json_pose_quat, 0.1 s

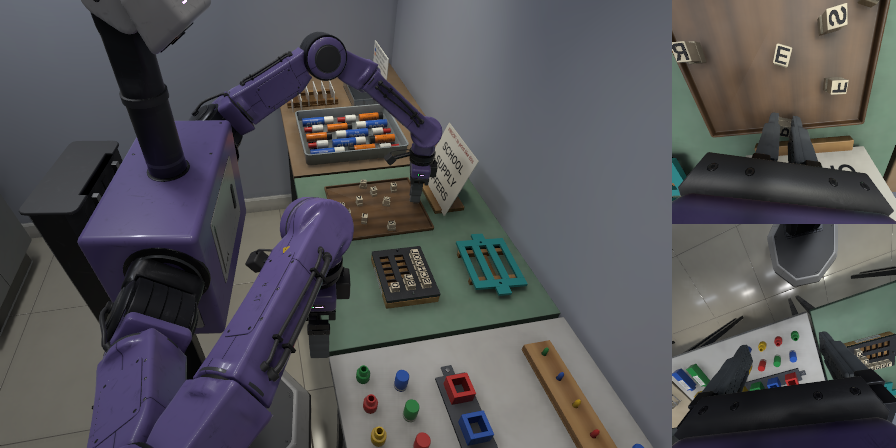R 299 -199 236, 0 0 -100, 0 100 0, 94. L 577 361 34, 0 -1 -100, 14 99 -1, 17. Base. Camera 307 -588 819, 3 73 -69, 100 -3 1
{"right": {"position": [0.299, -0.199, 0.236], "rotation": [0.000, 0.000, -1.000, 0.000], "gripper": 0.094}, "left": {"position": [0.577, 0.361, 0.034], "rotation": [0.000, 0.070, 0.998, -0.003], "gripper": 0.017}, "base": [0.000, 0.000, 0.000]}

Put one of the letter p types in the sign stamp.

{"right": {"position": [0.298, -0.199, 0.236]}, "left": {"position": [0.573, 0.347, 0.071], "rotation": [0.001, 0.101, 0.995, -0.001], "gripper": 0.011}}
